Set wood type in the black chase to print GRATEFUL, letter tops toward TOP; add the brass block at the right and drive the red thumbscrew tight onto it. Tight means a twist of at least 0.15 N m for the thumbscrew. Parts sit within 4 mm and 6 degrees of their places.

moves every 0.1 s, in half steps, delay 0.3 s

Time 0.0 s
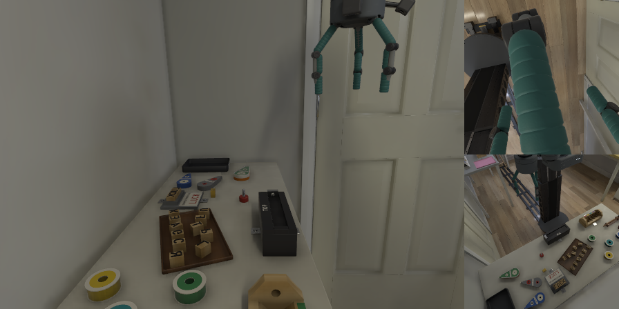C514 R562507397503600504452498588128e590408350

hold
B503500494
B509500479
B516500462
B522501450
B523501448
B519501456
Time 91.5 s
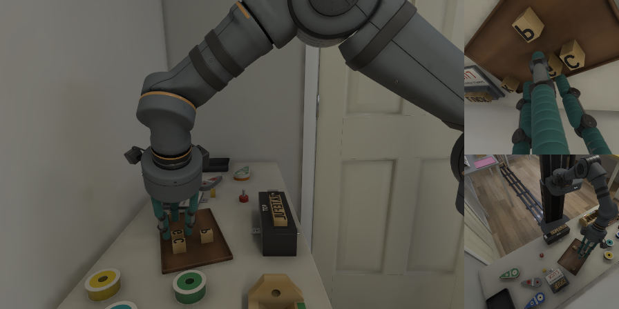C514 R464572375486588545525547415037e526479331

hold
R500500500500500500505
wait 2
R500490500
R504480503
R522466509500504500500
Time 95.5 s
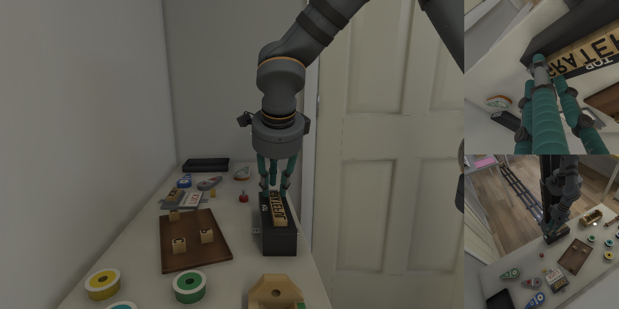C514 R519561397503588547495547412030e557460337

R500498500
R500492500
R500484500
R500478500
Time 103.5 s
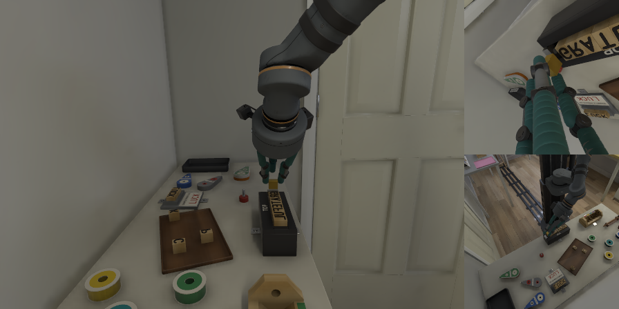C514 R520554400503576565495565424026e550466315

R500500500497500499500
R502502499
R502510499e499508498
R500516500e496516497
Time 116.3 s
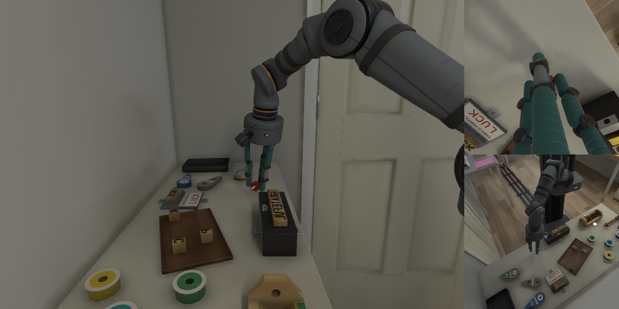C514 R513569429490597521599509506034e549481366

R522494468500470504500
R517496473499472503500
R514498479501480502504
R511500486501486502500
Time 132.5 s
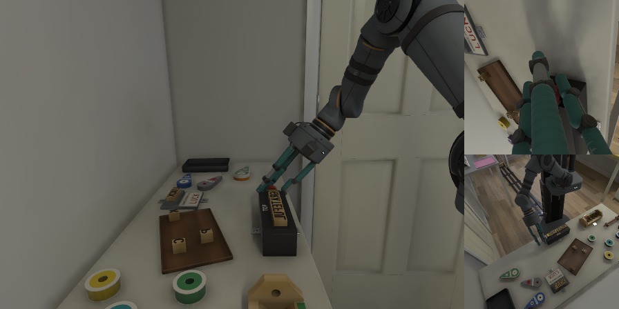C514 R518570412436577503569556547038e573472368

R499518498
R487524500
R482530500
R479530499
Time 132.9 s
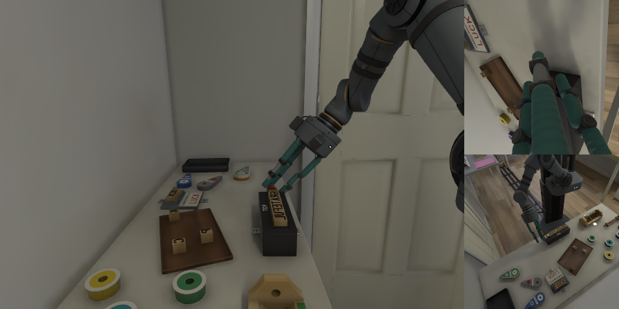C514 R522566412436577503569556546037e575470366

R482516500
R488500499
R500484500
R515476499
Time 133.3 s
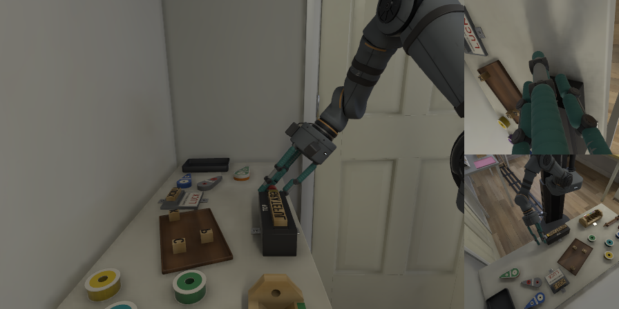C514 R518570412435576503569556546037e573473369

R520472499
R520472499
R512486496
R504500495
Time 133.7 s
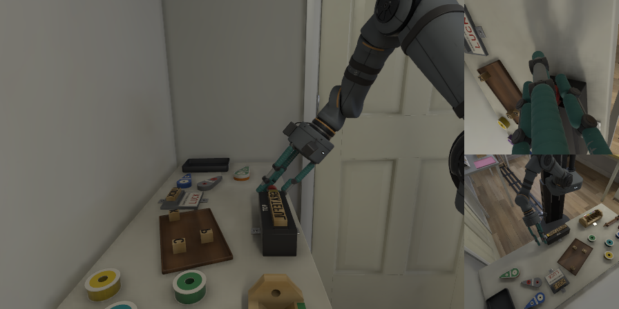C514 R518569412436577503569556547038e573472367

hold
hold
R502502499
hold
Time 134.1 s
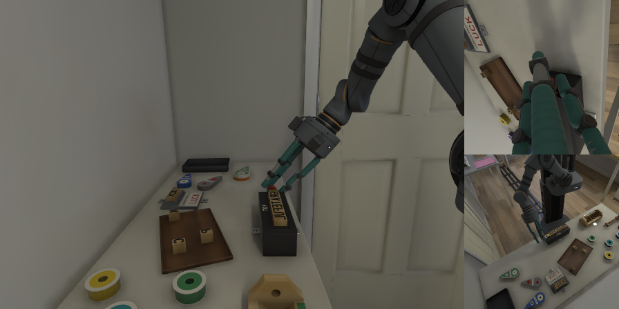C514 R521566412436577503569556546037e574470366

R500500500500500500485
R500500500
R499502498499500498500
R499502498501502497500
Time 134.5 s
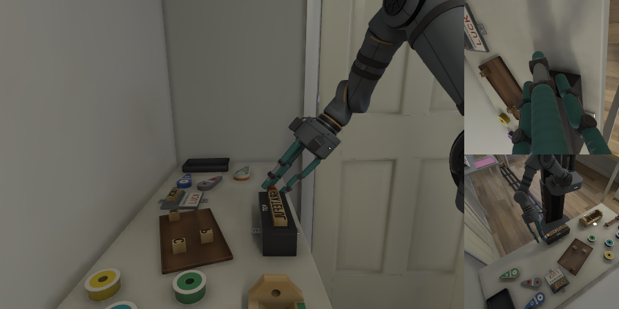C514 R521567411436577503569556546037e574470366

R499502498499500494500
R499502498498500483500
R498502496498500470500
R498500496499500462500
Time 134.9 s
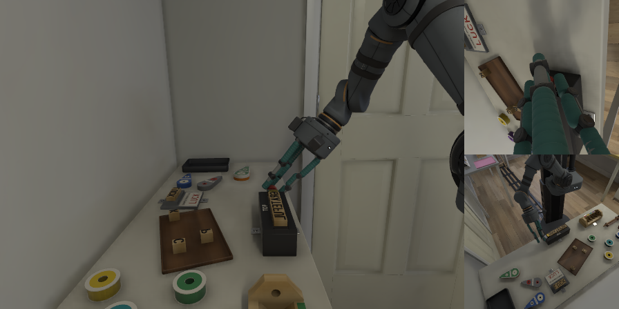C514 R521566411436577504569555546032e574470366

R498500496499500462500
R499500498498500465500
R499500498498500465500
R499500498499500462500
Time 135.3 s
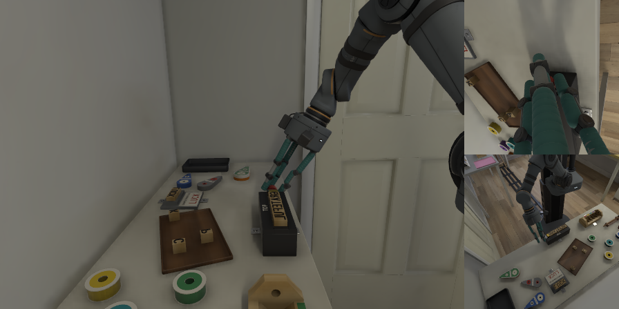C514 R521567411452588502579542545032e569468363

R499500498499500462500
R499500498499500464500
R499500498499500467510
R499500498500500478507
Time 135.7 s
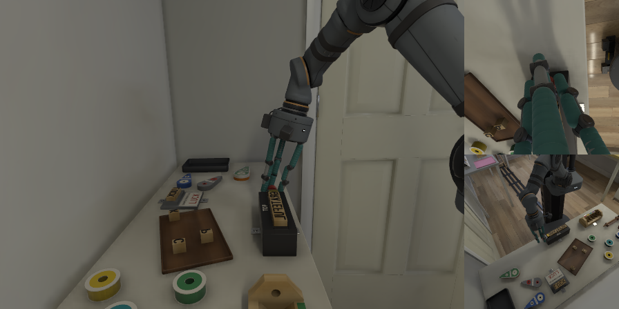C514 R520566411477597501587520545032e561470362

hold
hold
hold
hold
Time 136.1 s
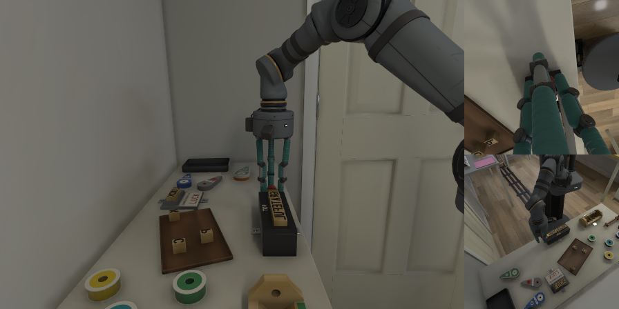C514 R520566411499600500589501545036e552475364

hold
hold
hold
R499500498
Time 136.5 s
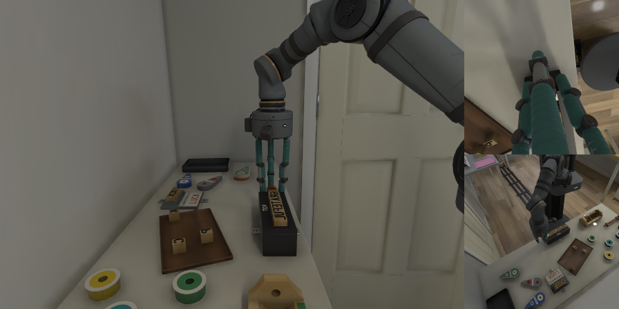C514 R520566411499600500589500545039e552476364

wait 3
R500490500
R500478500
R500468500
R503460496500500500540
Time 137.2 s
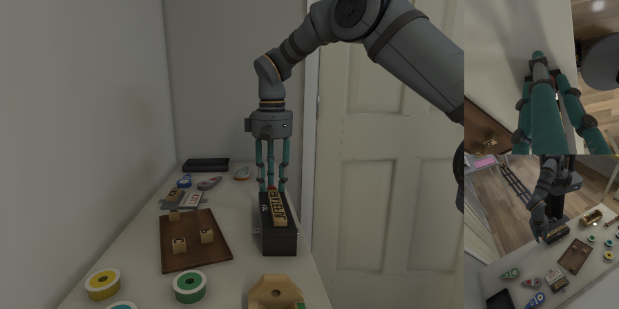C514 R520566411499600500589501545039e552475364

R512458480499500507540
R521458462498500517540
R530452446498498526540
R537446436497498529537
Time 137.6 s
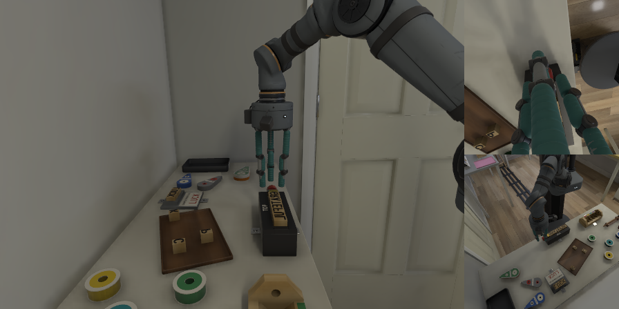C514 R520560411499600501589500545040e553473362

R537444433497498529500
R537444433495498530500
R537444433495498530500
R536446434495500530500
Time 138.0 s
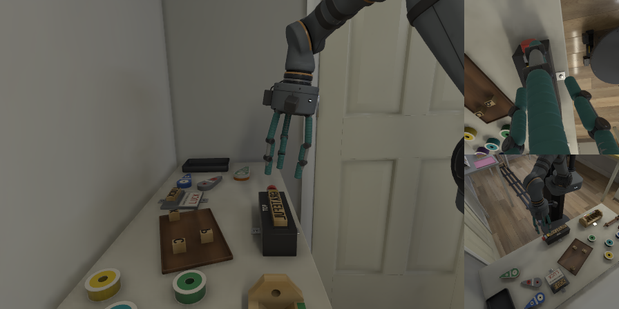C514 R525551402484599500588514546066e566461349

R532452440496498527500
R526458450496498522500
R518470466495498516500
R512480476496498509500
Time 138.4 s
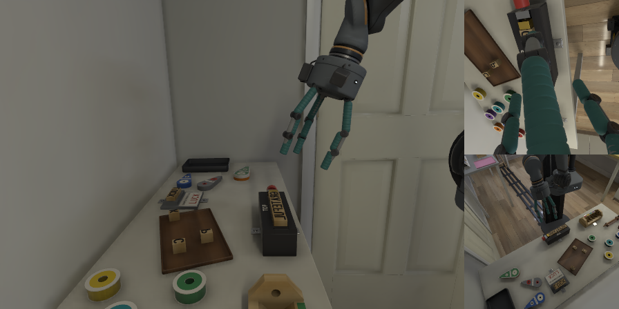C514 R534538387462593499582534546090e579454332

R507490487496498505500
hold
hold
hold
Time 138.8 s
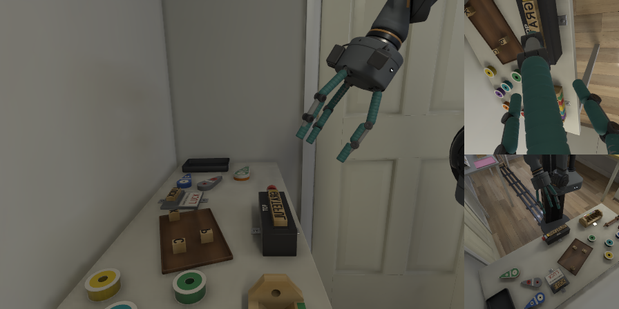C514 R539530377448585497575547546090e584454322

hold
hold
hold
hold
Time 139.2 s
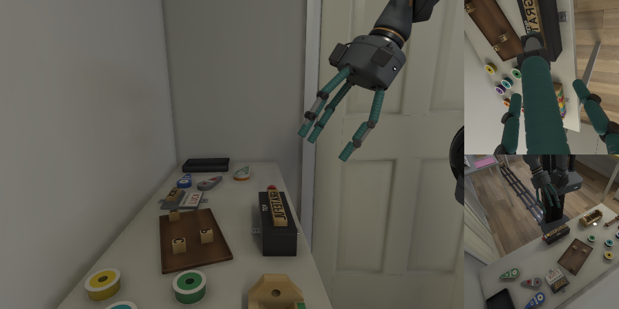C514 R539530376447585495574549546090e585454323

hold
hold
hold
hold
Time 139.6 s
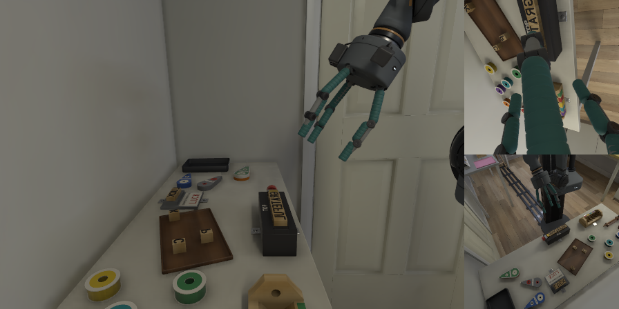C514 R539530376447585495574549546090e585454323

hold
hold
hold
hold
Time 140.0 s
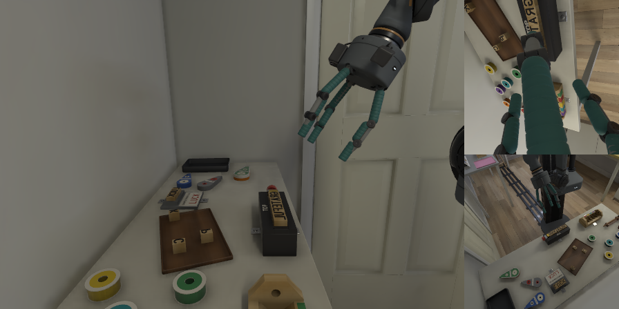C514 R540530376447585495574549546090e585454323

done
